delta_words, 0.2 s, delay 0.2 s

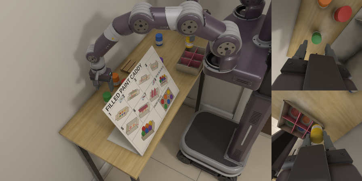R 227 834 1106, 0 100 0, -30 0 95, 43. L -241 844 765, 0 100 2, 97 1 -23, 63. Base. Camera 969, -8 75 65, 99 10 0

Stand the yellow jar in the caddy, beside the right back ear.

R right 13 near 2 tipaway 0 close 10 L left 1 down 1 tipaway 0 B500500500
